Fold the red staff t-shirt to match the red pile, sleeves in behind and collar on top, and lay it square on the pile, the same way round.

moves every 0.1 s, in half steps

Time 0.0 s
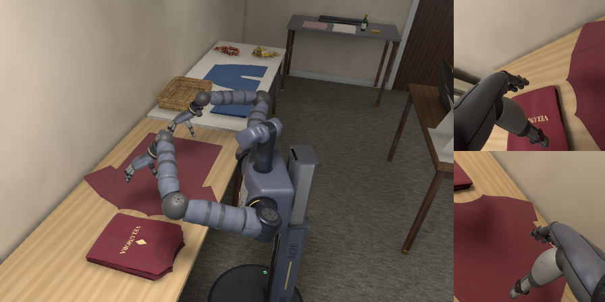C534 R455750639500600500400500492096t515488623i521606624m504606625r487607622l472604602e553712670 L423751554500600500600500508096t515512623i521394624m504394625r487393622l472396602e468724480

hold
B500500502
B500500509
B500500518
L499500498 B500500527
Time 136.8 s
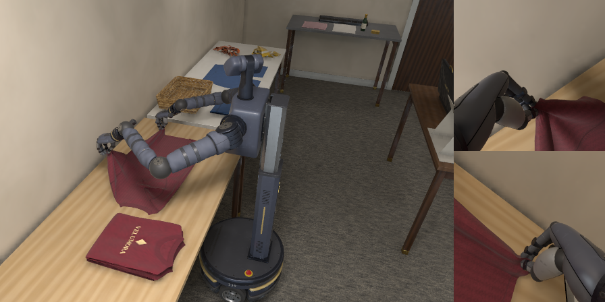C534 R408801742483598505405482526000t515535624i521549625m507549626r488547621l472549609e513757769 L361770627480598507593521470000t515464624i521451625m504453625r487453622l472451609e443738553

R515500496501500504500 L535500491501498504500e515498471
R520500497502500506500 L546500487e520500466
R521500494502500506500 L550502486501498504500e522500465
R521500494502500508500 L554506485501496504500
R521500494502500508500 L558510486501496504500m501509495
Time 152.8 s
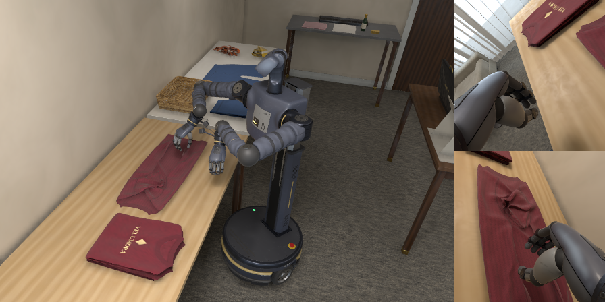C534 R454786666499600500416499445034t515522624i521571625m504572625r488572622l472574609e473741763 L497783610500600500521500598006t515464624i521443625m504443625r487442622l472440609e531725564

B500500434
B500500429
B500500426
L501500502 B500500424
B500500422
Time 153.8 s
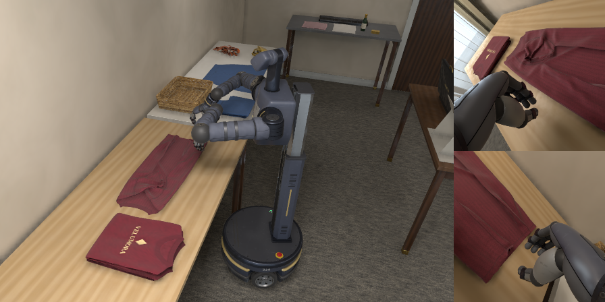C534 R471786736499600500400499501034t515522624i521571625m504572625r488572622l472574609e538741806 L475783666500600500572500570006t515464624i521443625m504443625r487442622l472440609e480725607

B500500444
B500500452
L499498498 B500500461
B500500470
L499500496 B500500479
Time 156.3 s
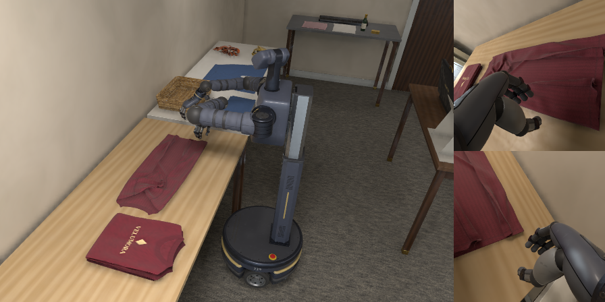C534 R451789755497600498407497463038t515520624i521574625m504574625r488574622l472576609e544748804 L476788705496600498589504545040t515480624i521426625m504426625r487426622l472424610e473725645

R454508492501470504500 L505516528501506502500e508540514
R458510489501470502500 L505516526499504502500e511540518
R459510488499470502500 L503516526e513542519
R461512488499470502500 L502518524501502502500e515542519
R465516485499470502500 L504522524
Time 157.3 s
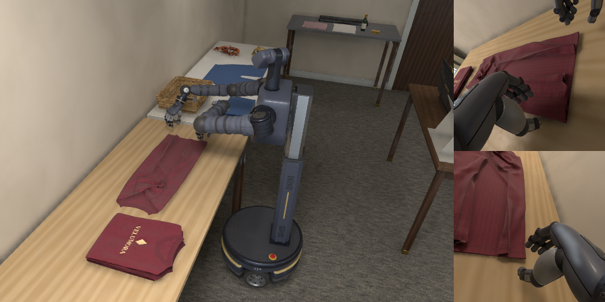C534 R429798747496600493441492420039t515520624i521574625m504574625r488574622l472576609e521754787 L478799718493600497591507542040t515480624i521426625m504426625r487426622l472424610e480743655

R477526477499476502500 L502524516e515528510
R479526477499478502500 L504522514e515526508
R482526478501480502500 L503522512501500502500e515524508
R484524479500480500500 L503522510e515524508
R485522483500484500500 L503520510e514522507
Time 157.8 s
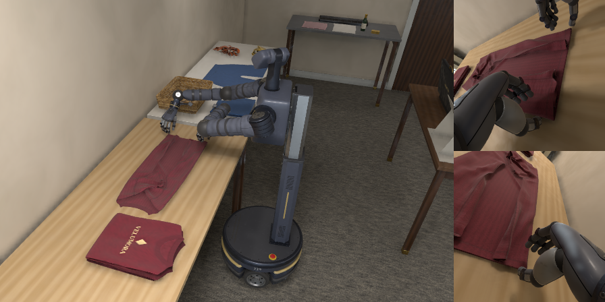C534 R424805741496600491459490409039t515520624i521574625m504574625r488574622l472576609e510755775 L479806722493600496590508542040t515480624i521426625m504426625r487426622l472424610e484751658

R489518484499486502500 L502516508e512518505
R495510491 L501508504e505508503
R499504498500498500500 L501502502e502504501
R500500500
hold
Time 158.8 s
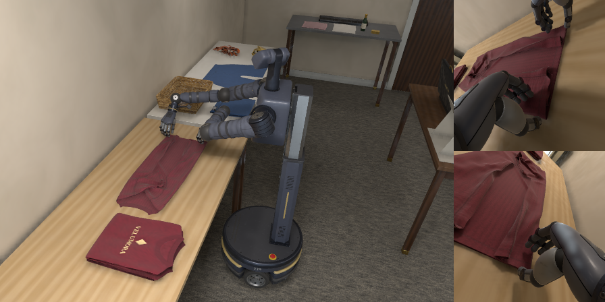C534 R423810740497600492466491407039t515520624i521574625m504574625r488574622l472576609e508755771 L478811724492600496590508542040t515480624i521426625m504426625r487426622l472424610e487756658

R501514504 L498514501e510518499
R500512500 L500514500e510518497
R499510498 L502512499e510516497
R500508500 L500508500e507514496
R500504500
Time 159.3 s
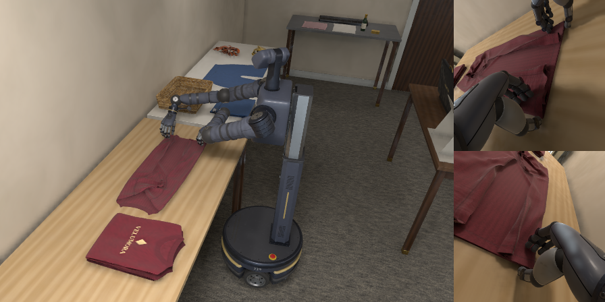C534 R423813740497600492466492406038t515520624i521574625m504574625r488574622l472576609e507756770 L478813724492600496590509542039t515480624i521426625m504426625r487426622l472424610e490760658

L500502500
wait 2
R502502499 L499502498
R502506499 L499504498
R500508500 L500506500
R499508498
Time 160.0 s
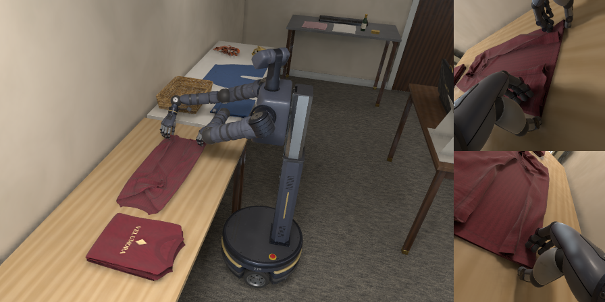C534 R424814740497600492466492406038t515520624i521574625m504574625r488574622l472576609e507756770 L478814724492600496590509542040t515480624i521426625m504426625r487426622l472424610e490761658

R499508498 L500504500
R500510500
R500510500m500501500 L499506498
Ri501499500 L498508499
hold
L498508499
R500512500t501499500
Rt501499501
hold
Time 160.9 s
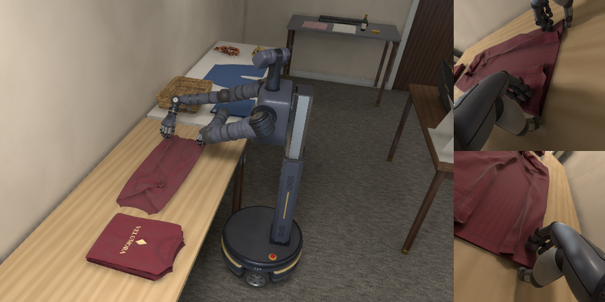C534 R423814740497600493465492407039t515520624i521573625m504574625r488574622l472576609e507756769 L478815724492600496591508542039t515480624i521426625m504426625r487426622l472424610e490761658

hold
R499512498t500505500i500495500m500496500r500495500l500494500 L498510499t500496500i500505500m500505500r500505500l500504500
L496510499t500495500
R499512496t500506500i500495500m500496500r500495500l500494500 L493510498m500505500r500505500l500504500
R498512494i500495500m500496500r500495500l500495500 L491510496i500505500m500505500r500505500l500505500
R498512492t500507499i500495500m500496500r500495500l501495500 L490510494i500505500m500505500r500505500l500505500
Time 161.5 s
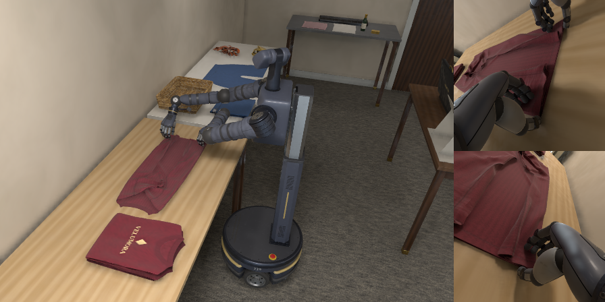C534 R423814740497600493465492406033t515521625i521568625m504569625r488568622l472569609e507756769 L478815724493600497591508541033t515479624i521431625m504431626r487432622l472429610e490761657

Rt500507499i500495500m500496500r500495500l501495500 L490510494t500499500i500505500m500506500r500505500l500506500
R496512495t501507500i500495500m500496501r500495500l500495500 L491508496i500505500m500506500r500506500l501506500
R496510495i500494500m500496501r500495500l500495500 L493508496i500505500m500506500r500506500l501506500
R499510496t500506500i500494500m500496500r500495500l500495500 L493510496i500505500m500506500r500506500l500506500
R499512496t500508500i500494500m500495500r500495500l500495500 L493510496i500506500m500506500r500506500l500506500
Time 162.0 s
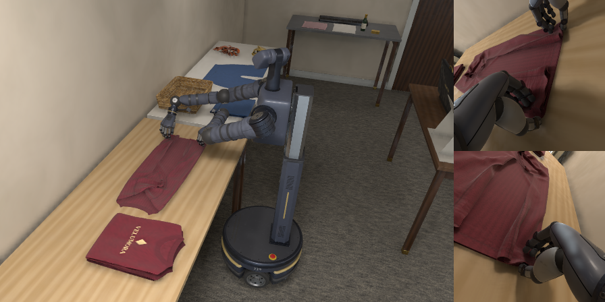C534 R423814738497600493466492406020t515526625i521561626m504562625r488560622l472561609e506756768 L477815723492600497591508542027t515481625i521438626m504440626r487441622l473439610e489761657

R499512496t500508500i500493500m500495500r500495500l500495500 L493510496t500498500i500506500m500506500r500506500l500506500
R499512496t500508499i500493499m500495500r500495500l500495500 L493508496i500506500m500506500r500506500l500506500
R499512498t500508499i499492499m500495500r500494500l500495500 L493510498i500507500m500506500r500506500l500506499
Rt500508499i500493499m500495500r500494500l500495500 Li500507499m500506499r500506500l500506499
R501514502i500493499m500495500r500494500l500495500 Li500507498m500507499r500505499l500505500
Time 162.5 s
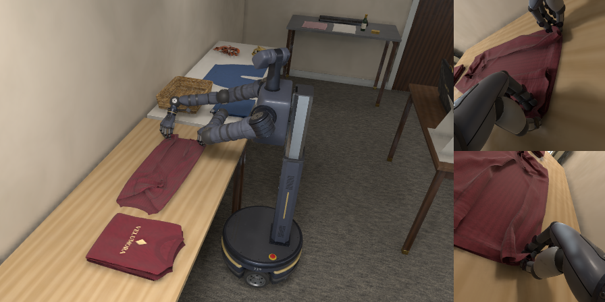C534 R422814737496600492466491406005t515535625i521553626m504556625r488552622l472553609e506756767 L475814723492600496590509542019t515481625i521447626m504448626r487450622l472448609e489761656

Rt500507499i500498499m500495500r500495500 Lt501488498m500503498
Rt500503499m500494500 Lt502475494i499511496m501505497
Rt501512497i499493498m500497499 Lt504463488i499516493m501507496
Rt502525491i498486495m501494497 L500508500500500500500t504468487i498518492m501508496
R502514506t504537483i498481491m501492495 Lm500508496
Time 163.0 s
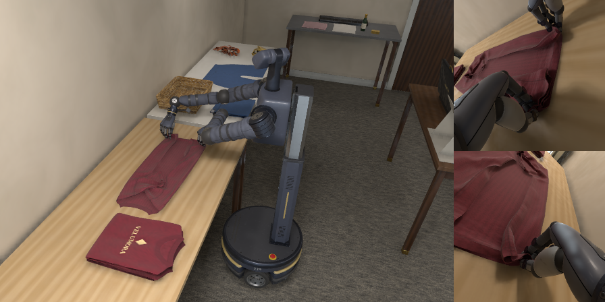C534 R422814736496600492466491406000t515536625i521551626m504552625r488547622l472549609e506756767 L475815723492600496590509542000t515467623i520452625m505453624r487453621l472451610e489761656

Rt505539481i498478490m501491495 Lt504470487i499519491m500510496
Lt503469486
Lt503469486
Rt504538480i497478489m500491495
hold
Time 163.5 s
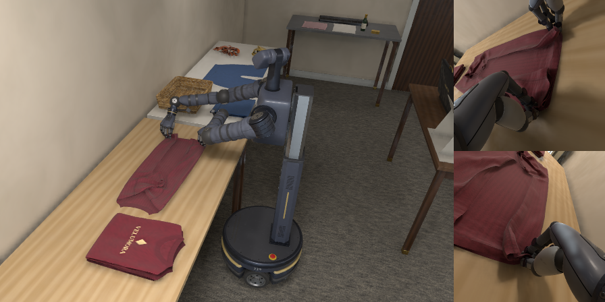C534 R422814737496600492466491407000t516538625i522551626m505551625r488547622l472549609e506756767 L476815722492600496590509542000t516466623i521453624m507454625r487453621l472451610e489761656

hold
Rt504537481
Rm501491496
hold
R502508501 L499502502
R500486500501502498500 L498482501
R499462498501504496500 L495458497501500498500
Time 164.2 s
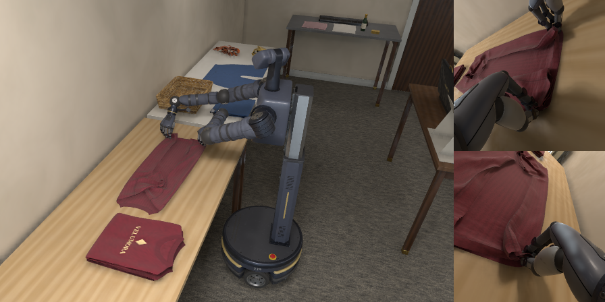C534 R422813737497600492465492407000t516539625i522551626m505551625r488547622l472549609e506756768 L475813723492600496590509542000t516466623i521453625m507453625r487453621l472451610e489760656

R498446494501504498500 L496444493501500496500t503469486e477468492
R497442490502504499500 L497442490i497519490e469448494
R496444486502504499500 L496444486501500498500e465434493
R493446483502504499500 L496446485e466432490
R492448479502504499500 L493446481i497519490e472440487
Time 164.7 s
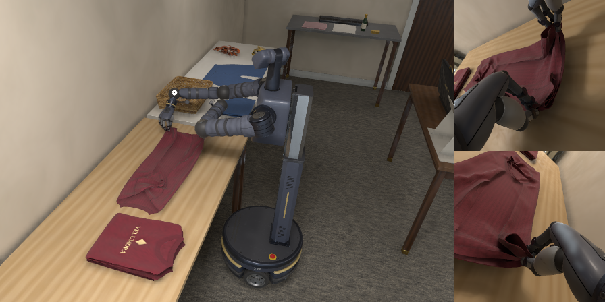C534 R421798734498600494461494408000t516539625i522551626m505551625r488547622l472549609e506751772 L474798720494600498591506542000t516465623i522453625m508453625r487453621l472451610e481746654

R494446477501504498500 L494446477499500498500e475444484
R493446475501504498500 L493448475501500496500e475444478
R492450471502504499500 L490450472e476444471
R491452467502504499500 L489450468e480448470
R489452466502504499500 L491452465501500498500e483456467
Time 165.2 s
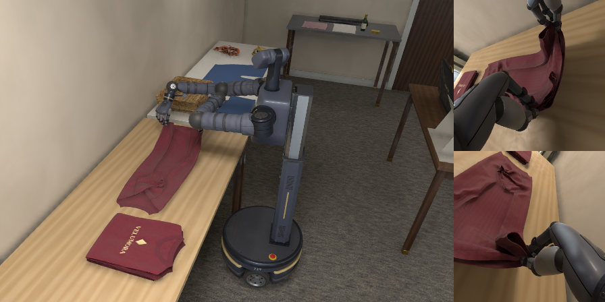C534 R419784727499600496457496410000t516539625i522551626m505551625r488547622l472549609e503745771 L472783712496600498591504542000t516465623i521452625m508453625r487453621l472451610e474731647

R490452461502504499500 L490454463e484454463
R489454459502504499500 L488454462499500498500e484436463
R488456458502504499500 L487456458499500498500e489424459
R488460456502504499500 L488458456501500498500e494420454
R486460454502504499500 L487460452501500496500e497424451
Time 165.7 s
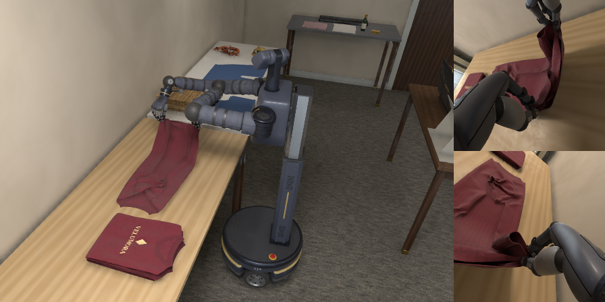C534 R416772717500600498454498411000t516539625i522551626m505551625r488547622l472549609e497739765 L469772702498600499591502542000t516465623i521452625m508453625r487453621l472451610e471713635

R484462450502504499500 L486462450e503424449
R486464448502506499500 L484464448e509424448
R485468446502506499500 L484466448499500498500e510440444
R483468445502504499500 L485468446501500498500e513446441
R483472445502504499500 L485472444501500498500e514456438
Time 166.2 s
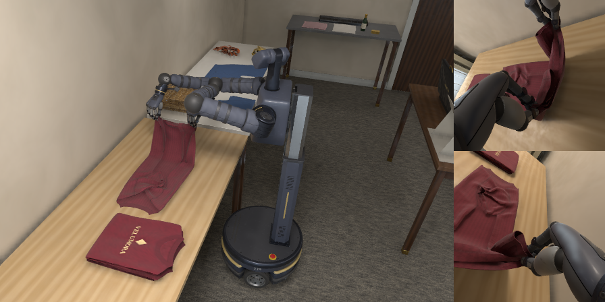C534 R412762701501600500450501414000t516539625i522551626m505551625r488547622l472549609e492730753 L465761687500600500591500542000t516465623i521452625m508453625r487453621l472451610e473694620

R484472440502504499500 L482472443e513472432
R484476440502504499500 L482476441499500496500
R483480438502504499500 L481478439
R483482438502504499500 L484480440499500498500
R483484445502504499500 L485484446501500498500
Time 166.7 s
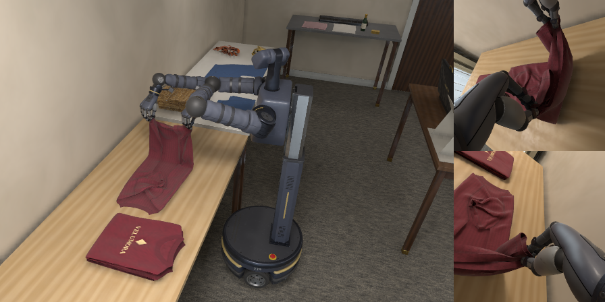C534 R407755684502600502446503416000t516539625i522551626m505551625r488547622l472549609e488721734 L460755670503600501591497542000t516465623i521452625m508453625r487453621l472451610e477691601

R484486450e503448412 L486488450
R490490463502502499500 L490492461
R494494485 L495496483
hold
L499500504
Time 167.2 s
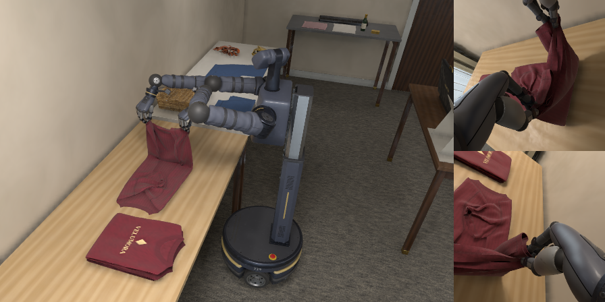C534 R405753676503600503445504416000t516540625i522551626m505551625r488547622l472549609e490713717 L458753661503600501591496541000t516465623i521452625m508453625r487453621l472451610e479691592

hold
hold
R501498498
hold
R500498500
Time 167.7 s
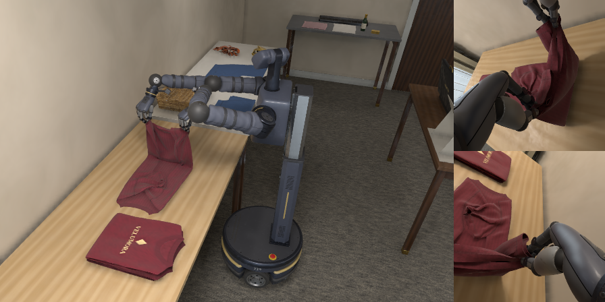C534 R405753676503600503445504416000t516540625i522551626m505551625r488547622l472549609e490713717 L458753662503600501591496541000t516465623i521452625m508453625r487453621l472451610e479691592

Re498502507
R502498499 L502500499
hold
hold
L500498500
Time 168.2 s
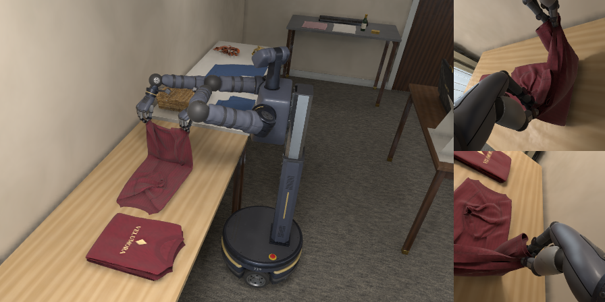C534 R405753676503600503445504417000t516540625i522551626m505551625r488547622l472549609e489713719 L458753662503600501591496541000t516465623i521452625m508453625r487453621l472451610e479691592

hold
hold
hold
hold
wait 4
R501500502 L501500502
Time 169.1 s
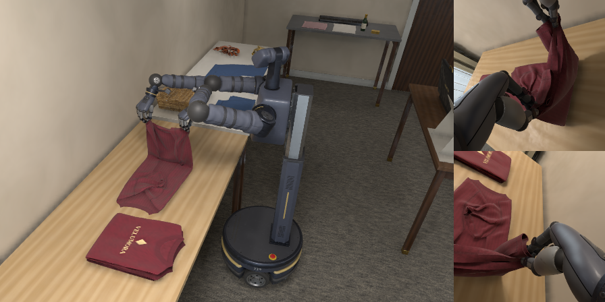C534 R405753676503600503445504417000t516540625i522551626m505551625r488547622l472549609e489713719 L458753662503600501591496541000t516465623i521452625m508453625r487453621l472451610e479690592

R501500504 L501500504 B500500501
R501500504 B500500503
R499500504500502500500 B500500505
R499498504 L499500502500502500500 B500500506
R502498508 L500500506 B500500507
